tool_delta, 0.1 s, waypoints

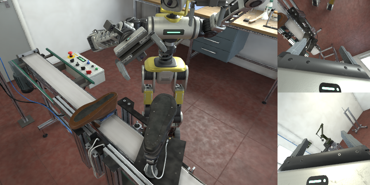R 15 261 430, 30 -3 -95, -79 56 -27, 110. L 281 293 796, 0 100 0, 100 0 2, 110. Camera 842, 0 65 76, 100 -1 0

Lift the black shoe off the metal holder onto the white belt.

R465510513477482499500 L499499500
